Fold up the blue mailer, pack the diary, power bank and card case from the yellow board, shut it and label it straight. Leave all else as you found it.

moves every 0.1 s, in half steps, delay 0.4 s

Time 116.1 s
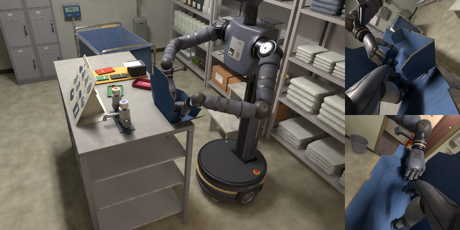C533 R502711611499600500517500401075t515501625i521590625m504591625r487592622l472592608e505664712 L509720577464593494540509409000t517458623i521446625m505449624r488452620l473451609e610684546

R538482504478530501500t500510500i500488500m500488500r500488500l500489500
R538484502478530501500t500510500i500488500m500488500r500488500l500489500
R536486502478528501500t500510500i500488500m500488500r500488500l500488500e517532523
R536486502478528503500t500511500i500494500m500490500r500492500l500495500
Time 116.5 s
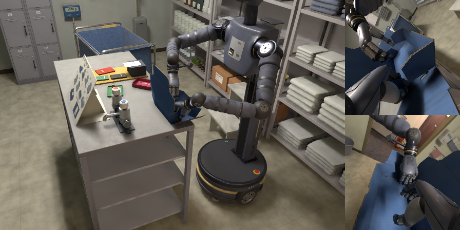C533 R508704611497599489498489401046t515514625i521575625m504575625r487576622l472576609e505665720 L509720577464593494540509409000t517458623i521446625m505449624r488452621l473451609e610684546

R538488500478528503500t500512500i500495500m500495500r500494500l500495500
R542494494478526505500t500504499i500496499m500499500 Lt499472485i498524487m500507496
R546502492478524509500t501515495i500490497m501495498
R551508488478524511500t500504499i500498500m500499500
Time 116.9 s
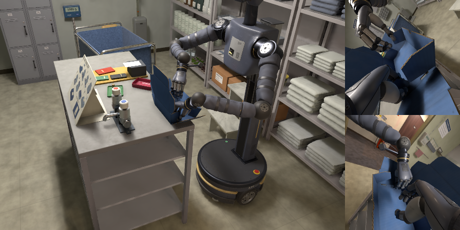C533 R516700611492596474478473406020t515526625i521561626m504561625r487562622l472564609e509673725 L509720577464593494540509409000t517459623i521446625m505449624r488452621l473451609e610685546

R555514485477524513500t501514496i500495498m500496499
R555514483477524515500t502519492i500492496m500496498
R557514483477524515500t500497501i500502500m500501500
R555514483477524515500t499491503i500505502m500503501e579562472
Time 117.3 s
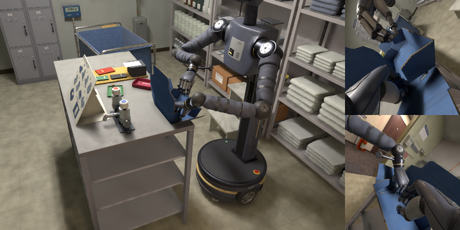C533 R526700609481590461463457418001t515539622i521554624m504557624r487559622l472561609e519687723 L509720577464593494540509409000t517459623i521446625m505449624r488452621l473451609e610685546

R555516483479524515500t500490504m500504502 Lt499473486i498525487
R553520480481522513500
R547528474483522513500
R532548460488524509500
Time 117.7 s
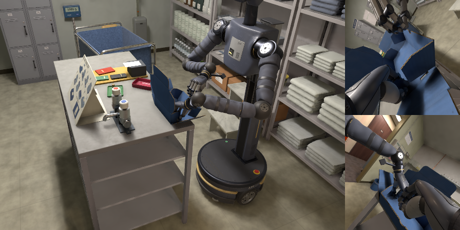C533 R538702606464580451455440434001t515540622i521556624m504557624r487559622l472561609e535703717 L509720577465593494540509409000t517458623i521446625m505449624r488452621l473451609e610684546

R516562451494522504500e556520445
R486540455498514502500
R460508466500506500500
R453494478
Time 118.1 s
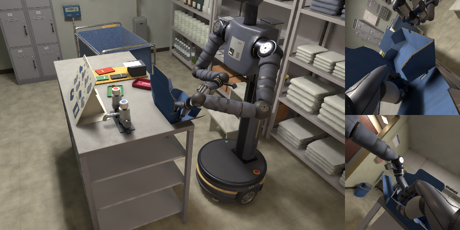C533 R548708600450570449451429450008t515535624i521558625m504558625r487559622l472561609e552712709 L509720577464593494540509409000t517459623i521446625m505449624r488452621l473451609e610684546

R459496484
R467498485
R477500489
Lt498473486i498526485m499506497
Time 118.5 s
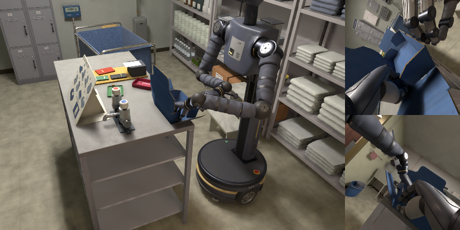C533 R543713593446569452448428454008t515535624i521558625m504558625r487559622l472561609e553712702 L509720577464593494540509409000t517459623i521446625m505449624r488452621l473451609e610684546

Rr500501500
Rm500502501
hold
Rm500503501 L500514500500500498500
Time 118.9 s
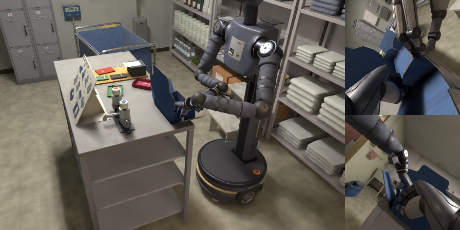C533 R538712591446569452448428454007t515535624i521558625m504557625r488558621l472561609e552711701 L509720577464593494540509409000t517459623i521446625m505449624r488452621l473451609e610684546

L500514500496500504500
Rr500502501 L502514502495500512500
Rm499503502 L504516502491498520500t498474487i499523488
R496502498 L504516502487498529500
Rm499503502r499502500 L506516502485498531500e548510500
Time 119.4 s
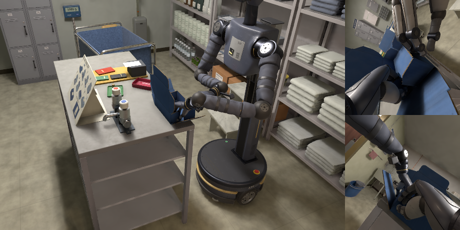C533 R538712591446569452448428454008t515535624i521558625m504557625r488558621l472561609e552711701 L509720577464593493540509409000t516459623i520446625m503449624r488452621l473451609e611685546

L504518502485498531500
L504518502485498531500
R498500502m500503500 L504518502485496529500
R507496512 L504518502489498521500i499523487r501504498
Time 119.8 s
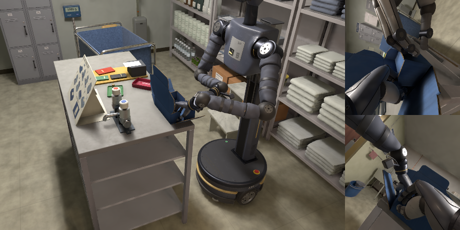C533 R538712591446569452448428454008t515535624i521558625m504558626r488559622l472561609e552711701 L509720577448584486540509409000t515459623i520447625m503449625r488451621l473451609e620687546

R511490524504498498500e495500516 L502516502493498512500
R496476536512492489500r501499500e473492527 L502516500494500506500t499472486l502502499
R472462541519484481500m500499500e448480534
R458454542523480479500m500498499e433470533 L500516500498500500500
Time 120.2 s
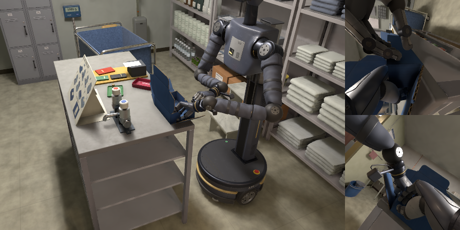C533 R538712591446569453448428454009t515535624i521558625m504559626r487560622l472561609e552711702 L510720577431569477540510409000t515460623i520447625m503449625r487450622l472449610e627689547

R456454542525478479500e427462529 Lt498472486i499522488m501506497l503503499
R456454544525476479500e423452530
R454456546525476481500e421444534
R450458550521474483500e424436548
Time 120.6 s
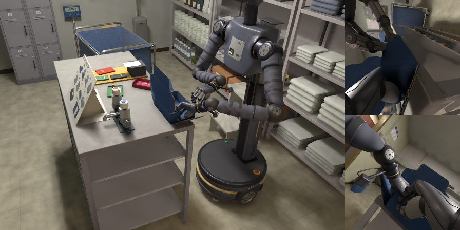C533 R536706599456578456446438444009t515535624i521558625m504560626r488560622l472561609e542708708 L510720577429566476539509409000t516460623i520448624m503449625r488450622l472449609e628689547

R445460559519472487500
R439460565520468489500
R435462569520466491500
R433462571520466491500
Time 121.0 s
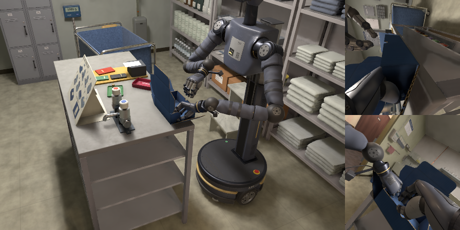C533 R528697609475590465450457425009t515535624i521558625m504559625r488559622l472561609e526696716 L510720577429566476540509409000t515460623i520448624m503449625r488450622l473449610e628690547

R435462569520468491500
R441468563516468491500
R447478557510466494500
R450488554506464496500
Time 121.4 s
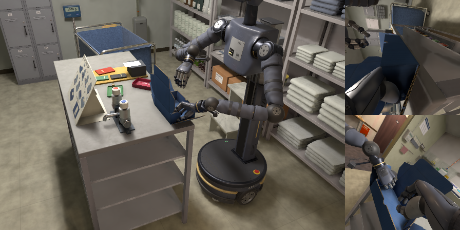C533 R515688624488596474467471410009t515535624i521558625m504559625r488559622l472561609e515678734 L510720577429566476540509409000t515460623i520448624m503449625r488450622l473449610e628690547

R452494554502462498500
R454500554500460498500
R454502552498460498500
R456502548498462500500
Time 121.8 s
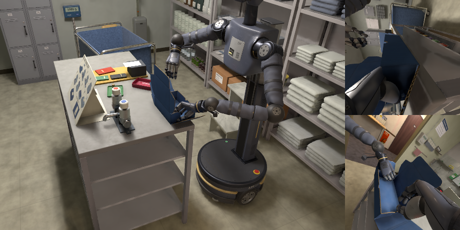C533 R503682638497598481489481402009t515535624i521558625m504559625r488559622l472561609e513666746 L510720577429566476540509409000t515460623i520448624m503449625r488450622l473449610e628690547

R458502546498462500500
R458504546496464498500
R454514548494468498500 Lt497472486m501505497r500503499l503504498
R448536550488480495500
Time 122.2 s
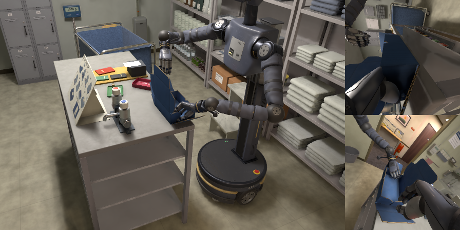C533 R494682650504598481516480403009t515535624i521558625m504559625r488559622l472561609e515664750 L510720577429566476540509409000t515460623i520448624m503449625r488450622l473449610e628690547

R446556551482490491500
R452560542482496491500
R463548530486500495500
R481526515492500496500
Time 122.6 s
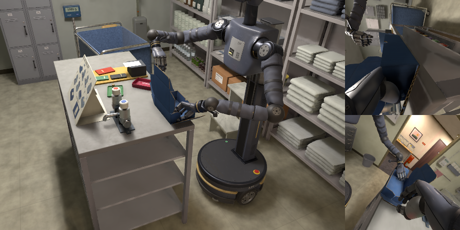C533 R485683660509597478539476411009t515535624i521558625m504559625r488559622l472561609e515665749 L510720577429566476540509409000t515460623i520448624m504449625r487450622l473450609e628690547

hold
Li499522488m501505498r501504498
hold
R498504498t500496500i500504500m500504500r500504500l500504500
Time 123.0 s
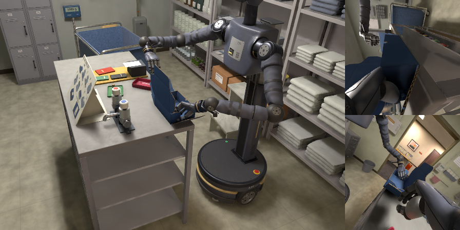C533 R476694668516593466539463416009t515535624i521558625m504559625r488559622l472561609e517670750 L510720577429566476540509409000t515460623i520448624m504449625r487450622l473450609e628690547

R500522492498506500500t500487500i500513500m500512500r500512500l499511500
R505546484496514498500t500479500i500519500m500517500r500519500l498519500
R509568476492520496500t500479500i500520500m500520500l500519500
R511574469488522497500r500512500e531536511
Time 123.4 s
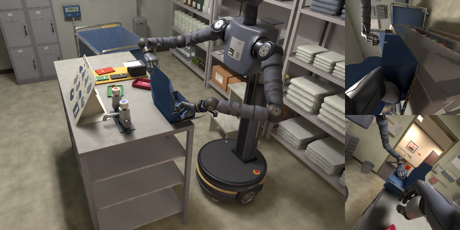C533 R476694668516593466539462416009t515535624i521559625m504559625r488559622l472561609e517670749 L509720577429566476540509409000t515460623i520448624m505449625r487450622l473450609e628690547

R514536459484512495500r500507500l501507499e518528497
R518486451482498493500t500498500e501518480
R519462443482488493500e488514464
R521464437484484495500e484514455 Lt496473487i499521489
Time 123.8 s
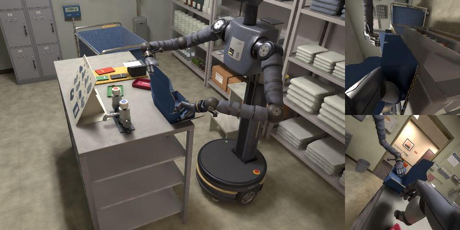C533 R477705664514591460529458414049t515514625i521579626m504579625r488578622l471582610e522676751 L509720577429566475540509409000t515460623i520448624m505449625r487450622l473450609e628690547

R523470433486484495500e482512449
R525476431488484495500
R529484429492490496500 Li499523487
R531494431496496498500m501500500
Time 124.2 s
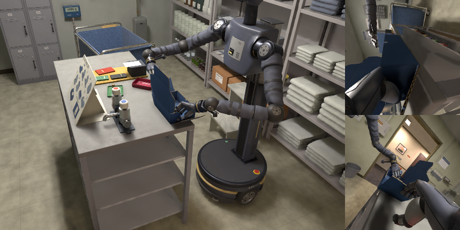C533 R481703653519584449529446421057t515510625i521582625m504583625r488583622l472586609e521680745 L509720577429566475540509409000t515460623i520448624m505449625r487450622l473450609e628690547

R529508437 Li499522488
R525522443
R522536451i500501500 Li499521489m500504498l503504498
R516544461
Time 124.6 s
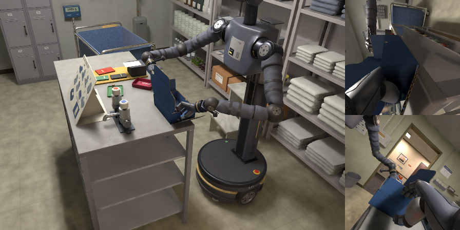C533 R488698639526579445534439428057t515511625i521582625m504583625r488583622l472586609e518683735 L510720577429566476540509409000t515461623i520448624m505449625r487451622l473450609e628689547

R511540473i500503500
R507530484m499501501e504508492
R502518492m499502501e500502498 Li499522488
R500508496
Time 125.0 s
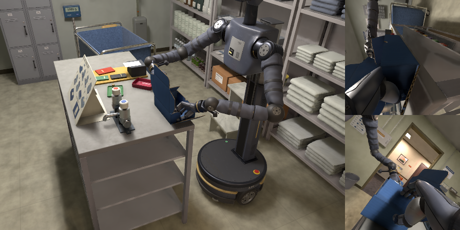C533 R493703628526579445534439429056t515511625i521581625m504582625r488583622l472586609e520687728 L509720577429566475540509409000t515461624i520448624m505449625r487451622l473450609e628690547

hold
Li499521489
Ri500496500r500496500l500495500
R498506494508500504500i500495500r500495500l500494500
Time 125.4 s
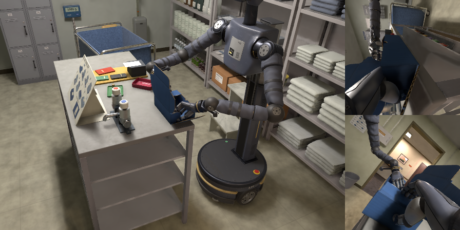C533 R494708625526579444534438429058t515510625i521583625m504584625r488583622l472586609e520688727 L510720577429566475540509409000t515461624i520448624m505449625r487451622l473450609e628690547

R498510492516500507500i500495500r500495500l500494500
R500510492522500509500t500507500i500497500m500498500l500498500
R500510494523500511500t500508500
R498510494523502513500t500508499i500498500m500497499r500499500l500499500
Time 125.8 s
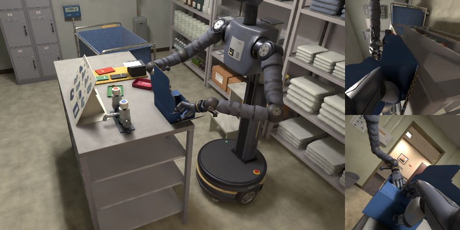C533 R494708625525580446535440428057t515510625i521581625m504584625r488580622l472582609e520687727 L510720577429566475540509409000t515461624i520448624m505449625r487451622l473450609e628690547

R498512494523502515500t500507499i500496500m500497500r500498500l500498500
R498514494525502519500t500506499i500495500m500496500r500497500l500497500
R498518492525502521500i499494500r500496500l500497500
R498522494527502523500t499505500m500497500l500497500
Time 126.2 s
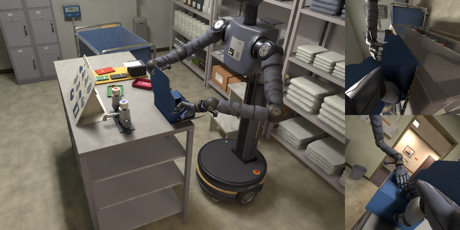C533 R494710624519590460539456419051t515515625i521580625m504582625r488578622l472580609e516683726 L510720577429566475540509409000t515461624i520448624m505449625r487451622l473450609e628690547

R496526496525502523500t499505500i499495500m500497500r500497500l500497500
R494524498523502521500t500505500i500495500m500497500r500497500l500497500e486478493
R494520500519502519500t500504500m500497500r500497500l500497500
R494514502515502515500t500504499i500495499m500497499r500497500l500497500
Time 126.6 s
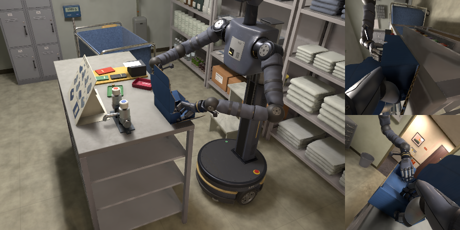C533 R493714624504597477542477412043t516519624i521576625m504578625r488574622l472576609e513678725 L510720577429566475540509409000t515461624i520448624m505449625r487451622l473450609e628690547

R494512504511500512500t500505499m500497499r500497500l500496500
R492508506502500506500i500496499m500497499r500497500
R490502508494500502500t500503500i500497500m500498500 Lt497473487l504504498
R492500508492500498500t500502500i500497500
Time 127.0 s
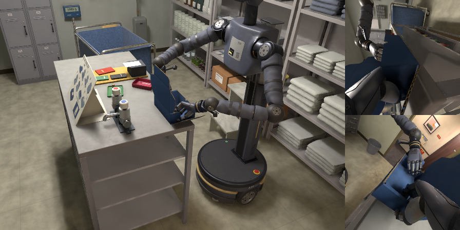C533 R492717625490599491543496410035t515524624i521572625m504574625r488570622l472572609e510675723 L510720577429566476540509409000t515461624i520448624m505449625r487451622l473450609e628690547

Rt500503500i500495500m500498501l500499500
Rt500504499i500493499m500497500l500498500
R498502498t500506499i500492499r500497499 L498502498500500500500
R498502500t500506498i500491498m500496499l500497500
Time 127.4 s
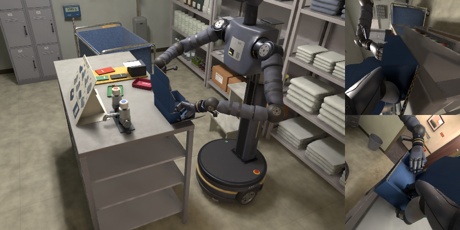C533 R491718626488599489543496410029t516528623i521572625m504572624r488569622l472570609e511675725 L510720577429566476540509409000t515461624i520448624m505449625r487451622l474450609e628690547

Rt500507498m500496499 L498502500i499522488l503504498
Rt501508498i499491498
Rt501509498
Rt501510497i499491498m500496499 L500504498
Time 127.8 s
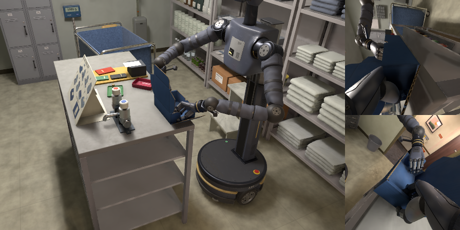C533 R491718626488599489543495410023t515531623i521569625m504569625r488568622l472567609e511675725 L509720577430567476540509409000t515461623i520448625m504449625r487451622l474450609e628690547

R498502502502500502500t501511497i500490498r500498500l500499500 L502510498498500504500
R498502504t501512496i500489497m501496499 L506516498
R498500506496500498500t501513496i500488497m501495499 L504516498498500504500
R496500506490500494500t501514496i499487497r500497499l500499500 L504516498
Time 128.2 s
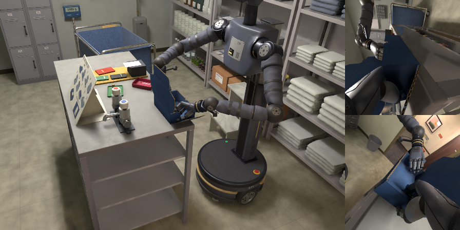C533 R491718626488599489543495410022t515532623i521569625m504568624r488567621l472566609e511675725 L509720577429567476540509409000t515461623i520448624m504449625r487451622l474450609e628690547

R494500506490500494500t501515496i499486497m500494499r500496499
R494498506492500496500t502516495i499485496m500493498
R494498506494502496500t502516494i500483495m500491497l500499500
R494498504498502498500t502517494i500482495m500490497r500495499
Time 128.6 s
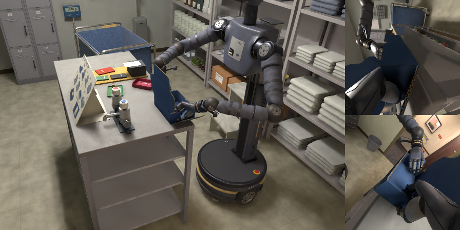C533 R491718627489598486543492410020t516533622i521569625m504569625r488567622l472565609e512676727 L509720577429566476539509409000t515461623i520448625m504449625r487450622l474449609e628690547

R496498502504500502500t502518493i500482495
R496498500508500504500
Rt502519492i499483495m500492498r501495499l500499500 Lt498473487i499522488r501505498l502504498
Rt502520492l500499500
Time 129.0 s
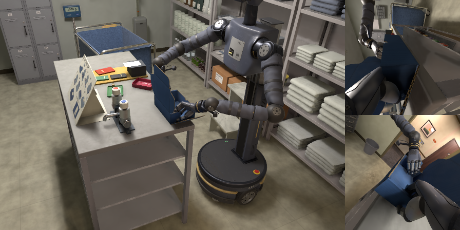C533 R491718627492598482543487411016t516536622i521567625m504567625r487567622l472565609e513677728 L510720577429566476539509409000t515461623i520448625m504449625r487450622l474449609e628690547

Rt502521491i499484495m501492498
Rt503523490i499484494r500496499l500499500
Rt503523489i499484494m501493497r500496499l500499500 Li499520489
Rt503522489i499485494m500493497
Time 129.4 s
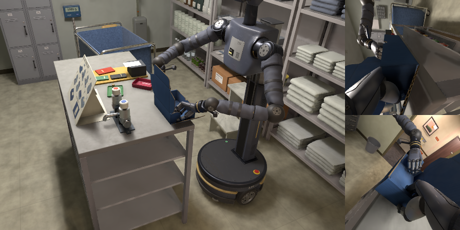C533 R491717627490598485543491410010t516538622i522563625m504563624r488563621l472564609e512676727 L510720577428566476539509409000t515461623i520448625m504449625r487451622l473450609e628690547

R502500498496500498500t503524488i498484494m500492497l500498500
R500498498492500496500t503525488i498483494
R500498498492500496500t504526487r500497499
Rt504527486i500482493m500492497l501498500
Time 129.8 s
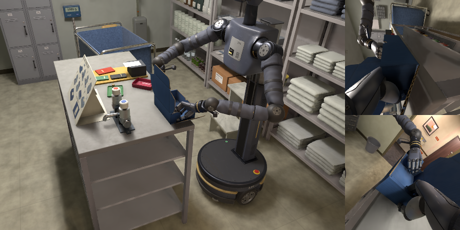C533 R490717628490598485543491410004t516541621i522559624m505560624r488561621l472563609e512676728 L510720577428565476539509409000t515461623i520448624m504449625r488451622l473450609e628690547

hold
hold
R498502494498502508500 L500512498
R494502492499502516500 L494508496
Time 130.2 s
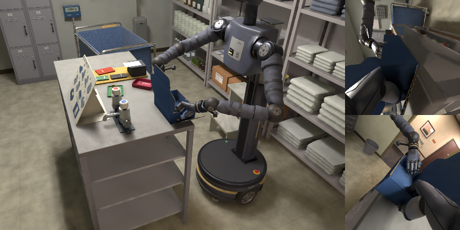C533 R490717628492598481543486411003t515541621i521559625m504560624r488561621l472563609e513677729 L510720577428565476539509409000t515461623i520448624m504449625r488451622l473450609e628690547

R490502490497502526500 L486506497
R485502489495502532500 L478506495
R483504489494504534500 L472506497
R483504489494504534500 L470506499
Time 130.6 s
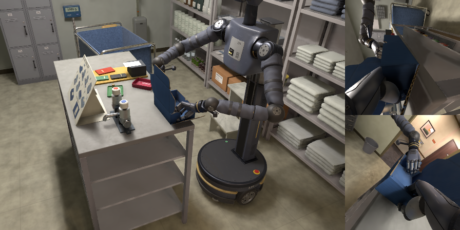C533 R490717627487597480543488411003t516540622i523558625m504560624r488561621l473562610e513677729 L509720577429566475540509409000t516461624i520448624m505449625r488451622l473450608e628690547

R483504487494502536500 L470506499
R485504487494502536500 L474506501
R492508490489502533500t503529485i497485493r500497499l500498499 L482506503
R498512494487500531500
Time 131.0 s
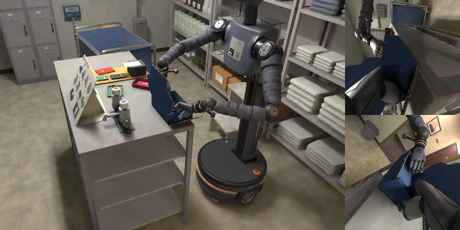C533 R485718625464591478543495410004t516540622i523557625m504559624r488560621l473561609e514678731 L505720575429565475540509409000t516461624i521448624m505449625r488452622l474450608e624690548

R502514496487498527500
R502516496491500522500
R500518496493500514500
R500518496496500510500
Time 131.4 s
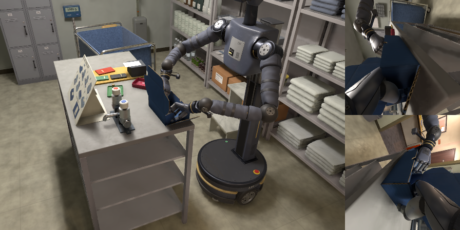C533 R483718624443578473543500410004t516539622i522557624m504558624r488559620l473559609e517681734 L501720575429565475540508409000t516461624i521448624m505450625r488452621l474451608e621690549

R498518496498500506500
hold
hold
R498520496t503523490i499488496m500495498 L496486506t497478491i499516493m500502499r500502499l501502499
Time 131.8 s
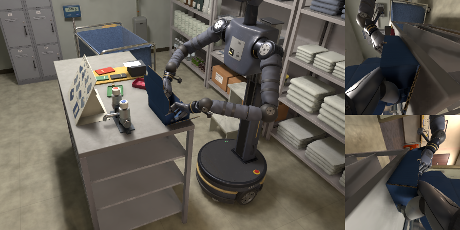C533 R483718624435569469543500410004t515539622i522556624m504558624r488559620l473559608e520684736 L501720575429565474540508409000t516461624i521448624m505450625r488452621l474451608e620690549

R498522496498498506500t501508497i499496498m500498499r500499500 L498468506t499492498i500506498m500501500r500501500l500501500
R498524498t500499500i500501500m500501500r500501500l500501500 L496468504t500501500i500500499m500499500r500499500l500499500
R498526498498500506500t500498500i500502500m500503500r500503500l500503500 L494482502t500502500i501498500m500498500r500498500l500498500
R498528498t501498499i501504500m500504500r500505500l500504500 Lt499502499i500497500m500496500r500496500l500498500
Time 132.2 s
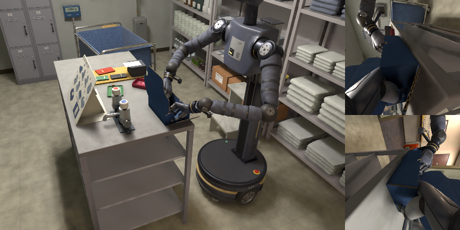C533 R483719624435569469543500410004t515538622i522556624m504558624r488559620l473559608e520684736 L501719575429566475540508409000t516461624i520447625m505450625r488453621l474451608e620690548

R498526500498500506500t501498499i500505500m500505500r500505500l500505500 Lt499503499i500496500m500495500r500495500l499497500
R498526502t501495500i500507501m500504501r500504501l499506501 Lt498509500i500489500m500488500r500486500l500484500
Rt501495501i499508502m500504501r500503501 L498504500t498510500i500491500m500488500l499486500
Rt502495502i499508502 Lt499507500r500492500
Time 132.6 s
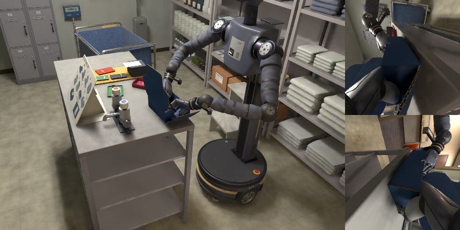C533 R483719623434568468543499410010t514534623i522558624m504560624r488561620l473562608e520685736 L501715576428565475540508409004t517465624i521445625m504448625r488450622l473448609e620689548

Rt501498502i499507502l500501500 Lt499502500r500494500l500495500
Rt500500501i500506502r500501500l500501500 Lt500499500i500499500
R494522506500500506500t500496500i500510501m500505501r500506500l500505500 L498500500500500498500
R494516506502500500500t500488499i501520499m500514500r500512500l500513500 L500488498504500492500
